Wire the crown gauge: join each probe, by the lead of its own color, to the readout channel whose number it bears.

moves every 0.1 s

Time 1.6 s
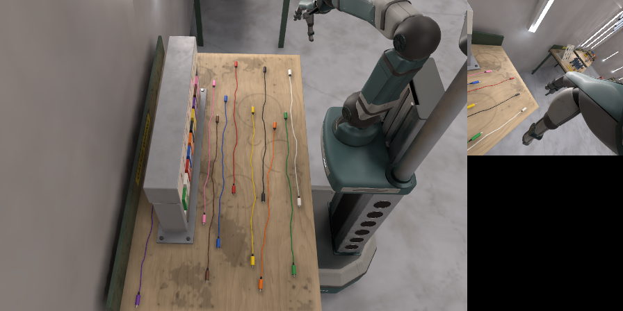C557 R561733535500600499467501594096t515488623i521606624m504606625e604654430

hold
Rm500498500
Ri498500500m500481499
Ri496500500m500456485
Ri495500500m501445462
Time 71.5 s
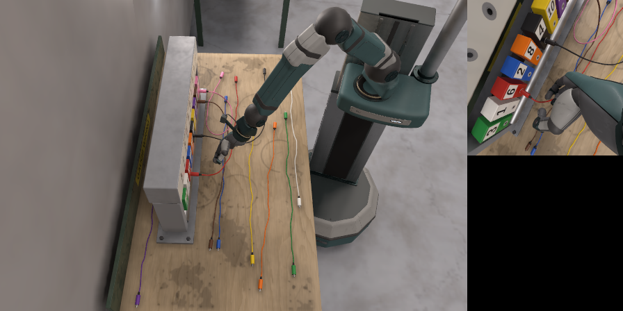C557 R484794432449546427481577561013t517527606i517567608m506543574e567678471

R510499501
hold
hold
R500500499 B500500501
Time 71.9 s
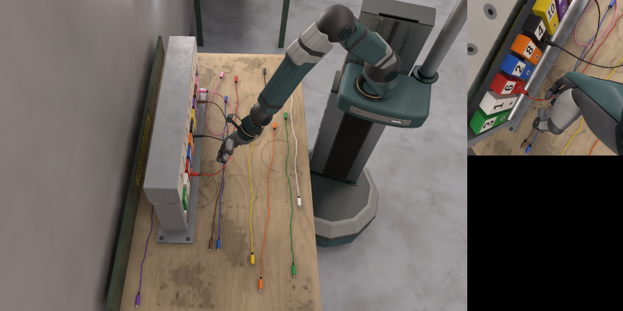C557 R486794432451546426477575562013t517527606i517567608m506543574e568677471

B502500510
B506500526
R501500498 B510500543
B512501554
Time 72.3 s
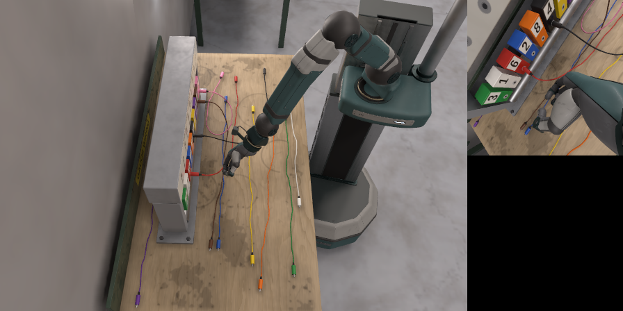C557 R492793419457546422473575560013t517527606i517567608m506543574e571677464

B514501560
B514501561
B513501556
B510500547
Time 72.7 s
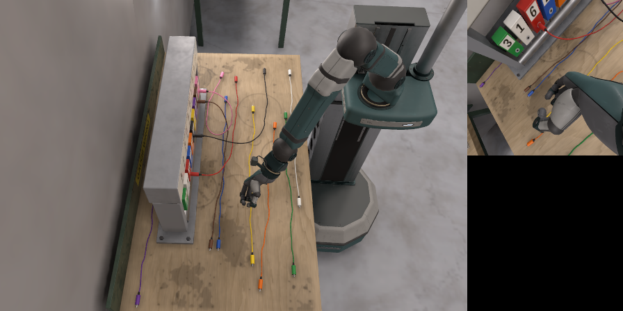C557 R511794387473546415461575553013t517527606i517567608m506543574e578677449

B507500533
B503500516
hold
R499500501
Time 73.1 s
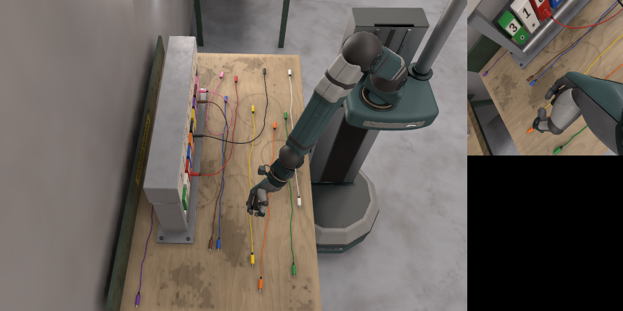C557 R515794382476546414459575552013t517527606i517567608m506543574e581677444

hold
hold
hold
hold
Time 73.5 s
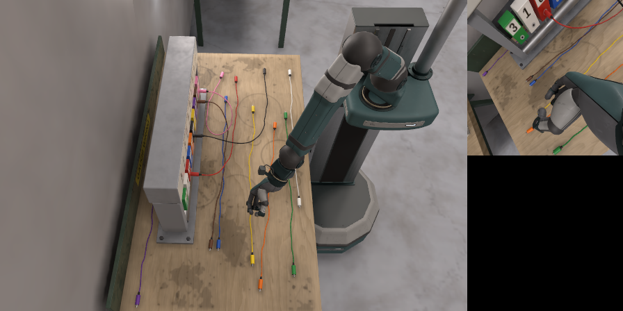C557 R515794381476546414459575552013t517527606i517567608m506543574e581677444

hold
hold
R497503500501497502500
R493507499503493505500
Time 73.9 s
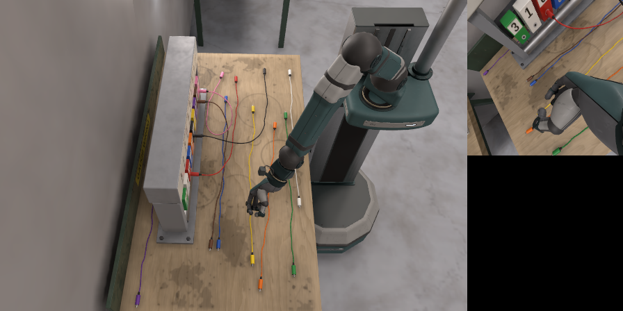C557 R515794381477546414457574551013t517527606i517567608m506543574e581677444

R489511499505490508500
R487514499506487510500
R487515499507486511500
R486515499507486511500
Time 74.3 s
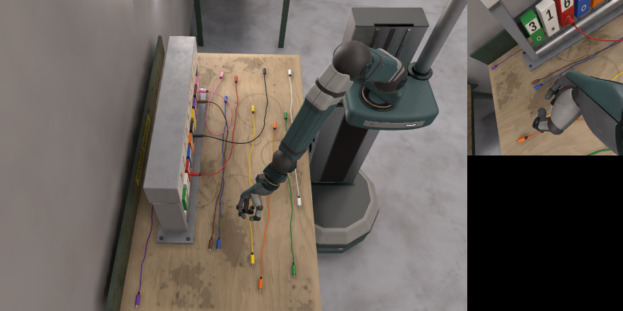C557 R510800381487552416437561547013t517527606i517567608m506543574e576683442

R486515499507487511500
R486515499507487511500
R487515500508487512500
R487515500508487512500
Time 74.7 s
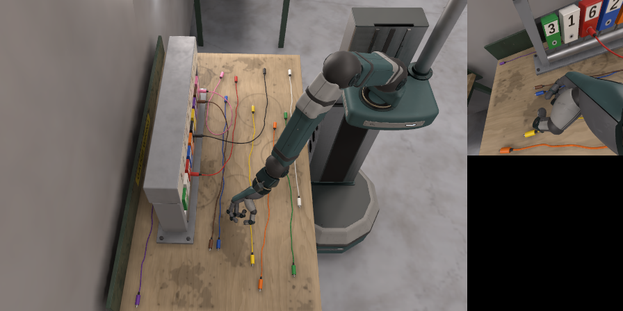C557 R505806380493559419421546540013t517527606i517567608m506543574e571690440

R487514499508487512500
R487515499508488511500
R487515499509488511500
R487515499509488512500
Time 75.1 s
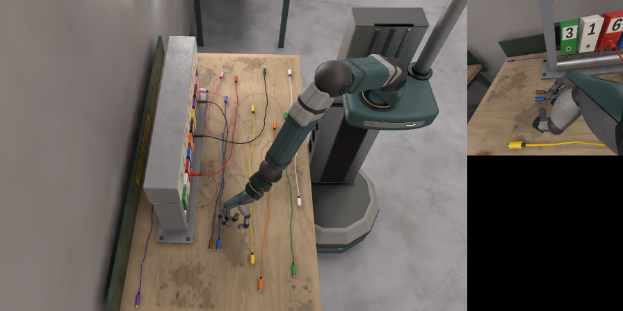C557 R499814380498569427407525527013t517527606i517567608m506543574e566697439

R487515499509488512500
R487514499509488511500
R489512500508490510500
R491510500507492509500
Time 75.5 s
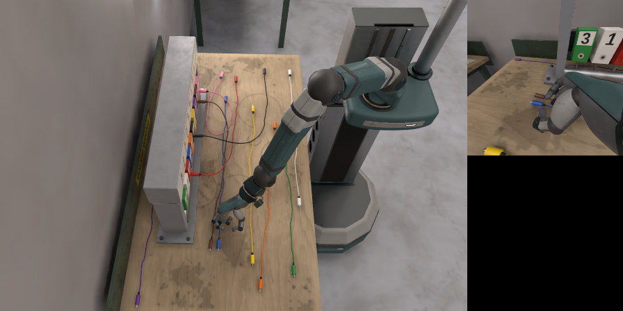C557 R494820380497577436401508513013t517527606i517567608m506543574e562704438

R493508500505494507500
R495506500504496505500
R496503500503497503500
R498502500502498502500
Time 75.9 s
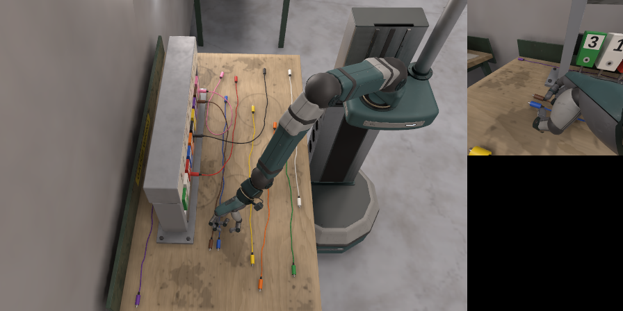C557 R492822380496580440400501507013t517527606i517567608m506543574e561707438

hold
hold
hold
R490511491501499500500
R480522483
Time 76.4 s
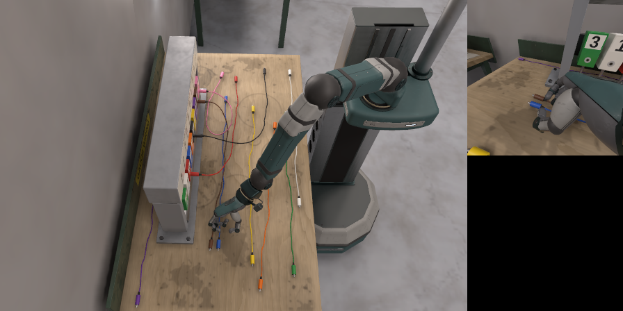C557 R490824378496581441400500506013t517527606i517567608m506543574e560710437

R483527485501499500500
R491523493t501504500i501495500
R497516498
R499511500i500495500
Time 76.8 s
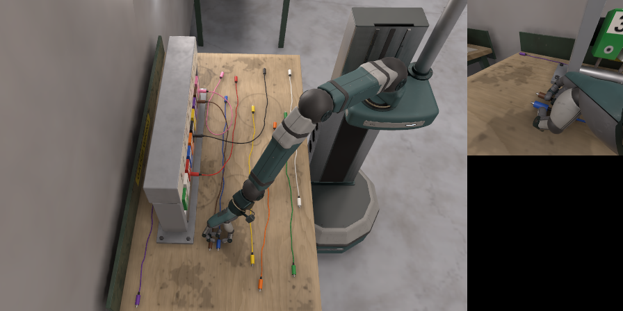C557 R485833374497581441400499505008t518530606i518562607m506543574e558721435

R500510500t500502500i500497501
R501511500t500502500i500497502
Rt500502500i500498502
Rt500504500i499499503
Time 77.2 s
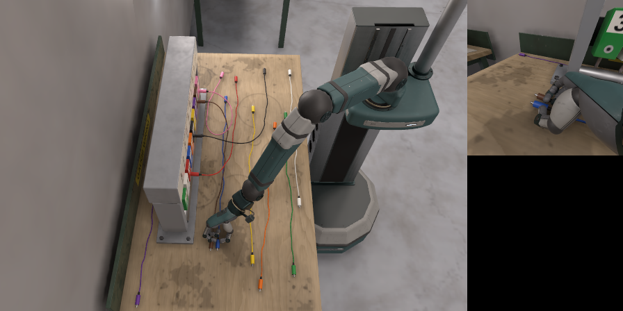C557 R484833374495581441400498505002t518532606i520555605m506543574e557722435

Rt500503500i499499503
R504511499t500502499i499502502
Rt500504497i499500500m500500497
hold
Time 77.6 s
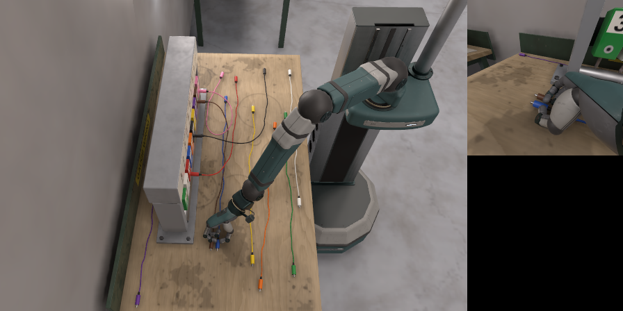C557 R485833374495581441400498505001t518533607i520554604m506544573e558722435

Rt501506497i500498501m500500497
Rm500500497
Rt500506498i500499502m500500497
R503509500
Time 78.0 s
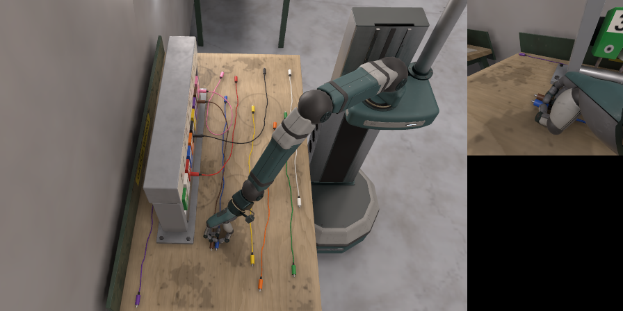C557 R485833374496581441400498505000t519535606i520552603m507544570e557722435

R502505500499502498500t499502499i499503503m500499500
R501501501497503498500t499496500i498509504m500500502
R500499501t499492502i497514504m500500505
R501498501t499492501i497514504
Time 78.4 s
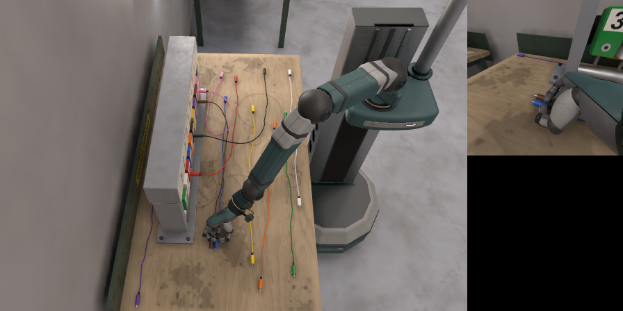C557 R484833375495579439400500507004t518532606i519559606m507543571e558721435

R501498504499501500500i498511502
R501498507i499508502m500500502
R501499511500502499500i499505501
R502500513500502499500i500499500
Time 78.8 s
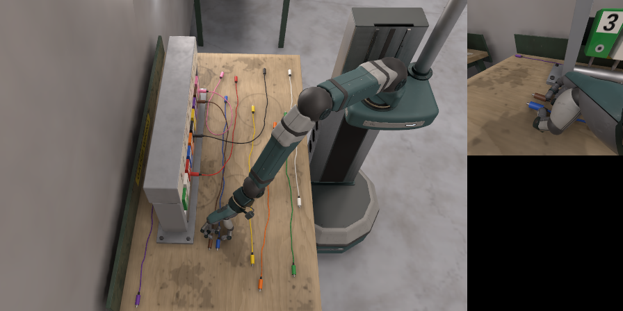C557 R485832377494579439400500509014t517527607i517570608m507543574e557719437

R502504511i500497500
R501505505
R500506502i500498500
R500505500
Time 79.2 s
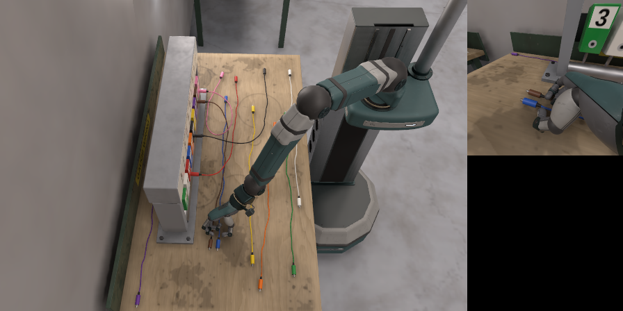C557 R485834380494579439401500510013t517527607i517567608m507543575e557719437

R499503495
R499502489500499500500
R499502485500498500500
R500502485500498500500t501504500i501495500
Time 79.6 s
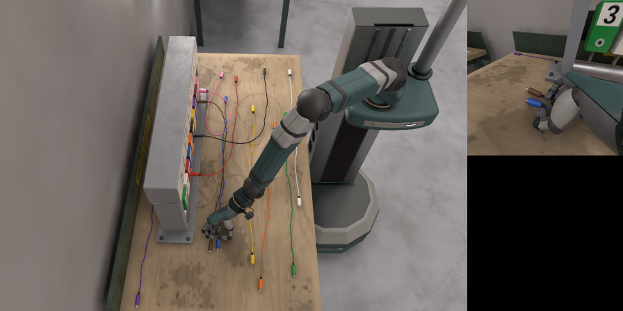C557 R485835377495579439400500509013t517527607i517566608m507543575e557722436

R500502490
R500502496i500495500
R500503499t500503500i500496501
Ri500496501
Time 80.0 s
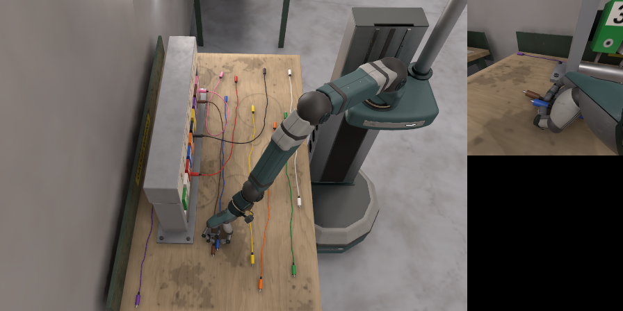C557 R484835374495579439400500508006t518531607i518561607m507543575e557723435

R501503500t499500500i501496501
R501504500t500500499i500499499
Rt500503498i500497498m500500498
R501504500t501506497i501495497m500500497
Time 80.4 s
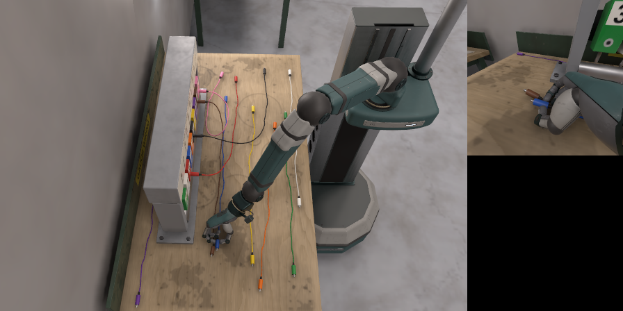C557 R484835374495579439400500508004t518532606i519558607m507543574e557723435

Rt501507497i501494498m500500497
Rm500500497
R501503500t500505498m500500497
Rm500500497
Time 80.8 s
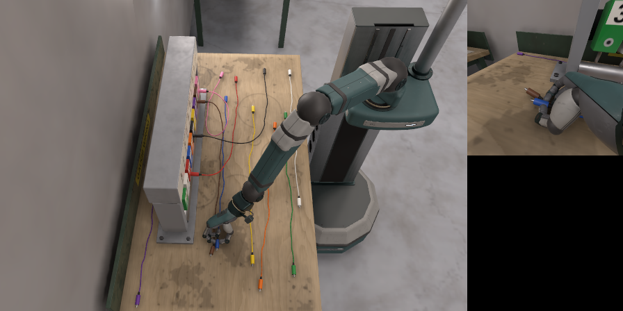C557 R484835374495579439400500508002t518534606i519558607m507543570e557723435

Rt500505498m500500497
R501503500t500507497i501493497m500500497
R501500500t501510495i502490495m500500497
R501495500i502489495m500500497
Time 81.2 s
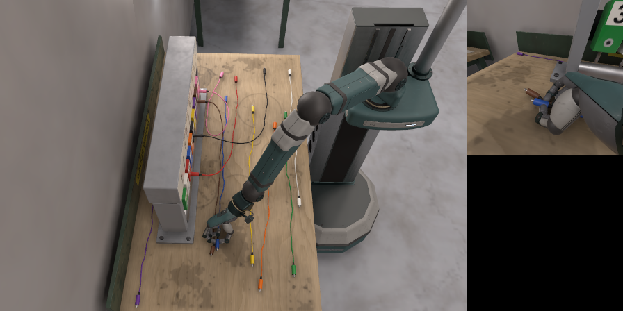C557 R485835374495579439400500508002t518534606i519558607m507544566e557723435

R501489500t501511495
R501483500499501498500t501509496i501490496m500501498
R501477501497504496500t501506497i501493497
R502472502495507493500t500505498i501495498
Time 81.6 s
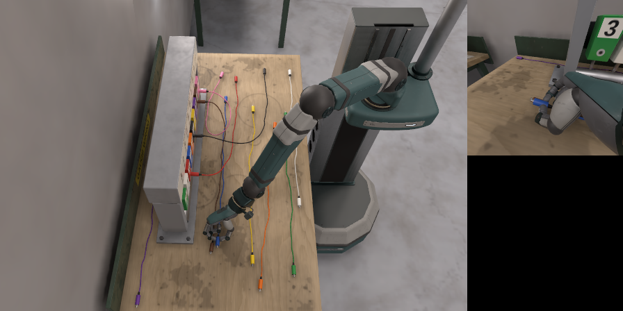C557 R485827374496577437401504512002t518534606i518557608m507544563e558717436

R504465505493510490500i501495497m500501499
R506461509493512489500
R507461515493513489500i501494497
R508465520493514489500t501507496i501493496
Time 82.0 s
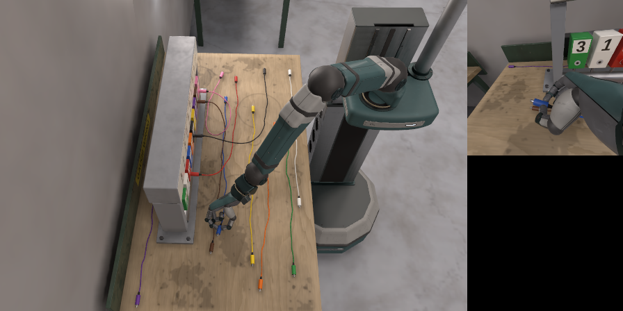C557 R488811379496571429406522527003t518534606i518557608m507545562e562702440

R508471525493514489500t501508496i502492496
R509476528493515490500t501509495i502491495
R508482531493515490500t501510495i502490494
R507488534494515490500t501511494i501489493
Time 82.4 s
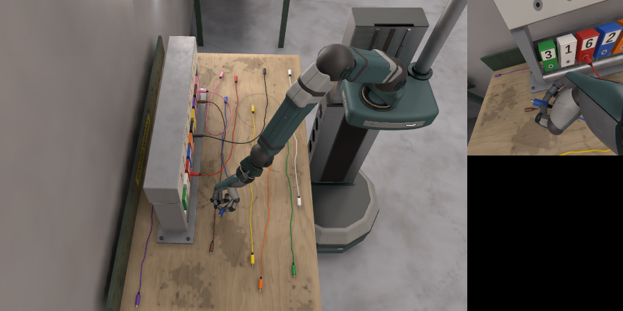C557 R490802390490565424417537542002t518534606i519557608m507545562e567689446

R506493534494515491500
R505497534494516491500
R505500534494516491500
R503501534494516492500t501510495i502490494
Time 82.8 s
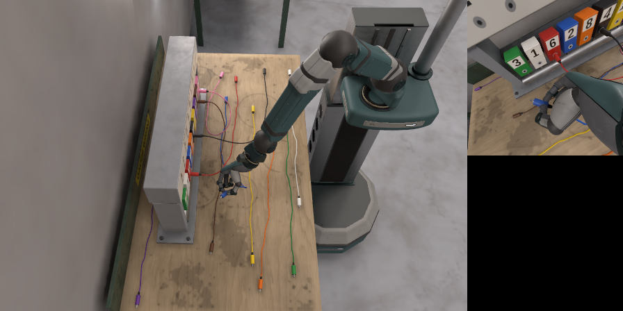C557 R493800406479559422437553557002t518534606i518557608m507545562e569683453

R502503533494516493500t501507497i502493496
R500504533494516493500t501505498i501495497
R499506532495516492500
R498506531495516492500
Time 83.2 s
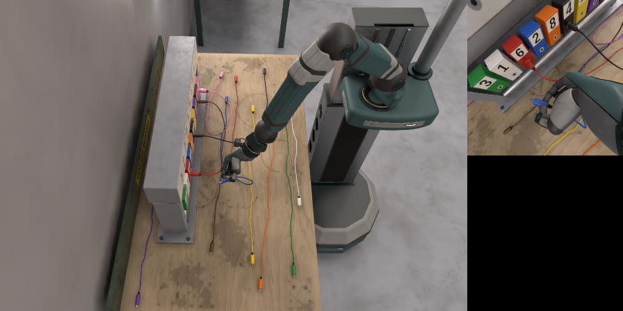C557 R492802419467555424458564565003t518534606i518557608m507545562e568681458

R496507531494517493500
R494507530494517494500
R492508529494517494500
R489508528495517493500
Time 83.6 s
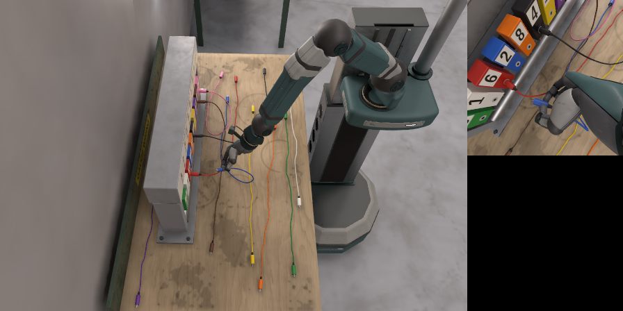C557 R489805431453553429481572566003t518534606i518557608m507545562e566682462

R484508526495517493500i501494497
R480507523495517494500t500507497i501493497
R478505516495514496500t501508496i502492496
R478503509497510497500t501509495i502491495
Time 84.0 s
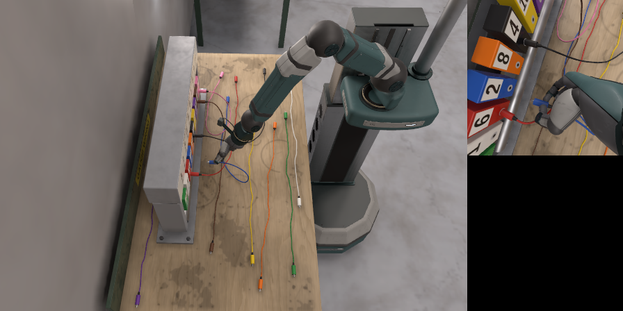C557 R481807439442552437501578563002t518534606i519557608m507545562e562685465

R481500504498505498500t501510495i502490494
R485500502500502499500i501491495
R491499501t501506498i501494497
Rt500505498i501495497
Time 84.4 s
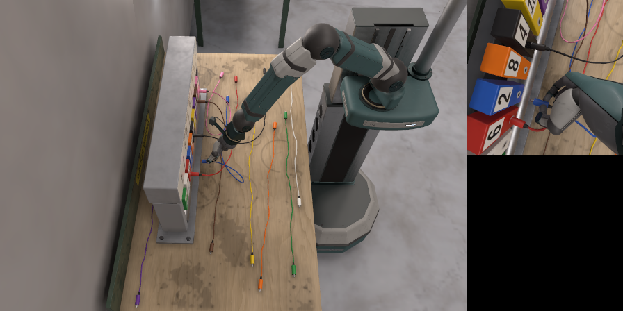C557 R475807440441553439505578562002t518534606i519557608m507545562e560688466

hold
hold
R494501501501499500500
R488501502
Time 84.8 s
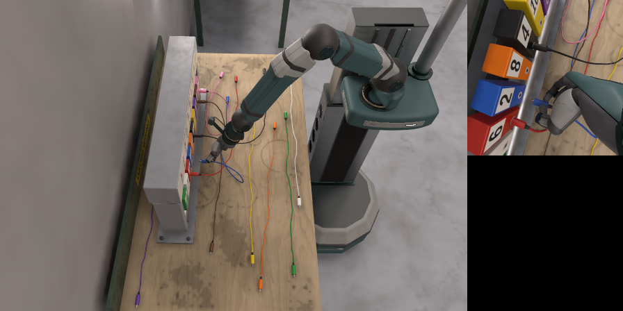C557 R474807440442553439504578563002t518534606i518557608m507545562e559688466

R486501502501499499500
R488500501
R491500501500500500500
R493499501
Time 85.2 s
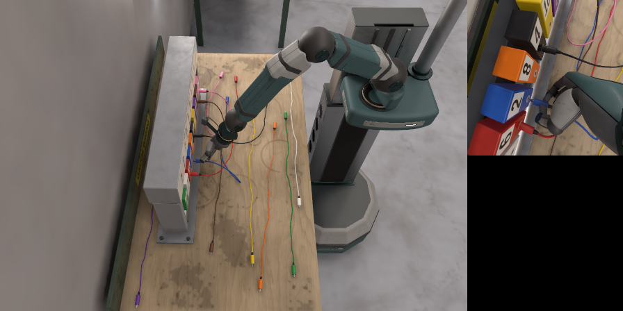C557 R469808441442554439505577564002t518534606i518557608m507545562e557691466

R495499500
R496499500
R497500500
R497500500
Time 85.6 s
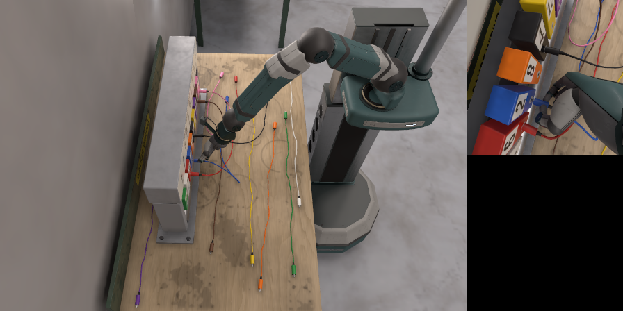C557 R468807441442554439505577564002t517534606i518557608m507545562e557692466

R497500500t501506497i501494497
Rt501507496i501493496
R499500500500500500500t502509496i502491496
Ri502490495
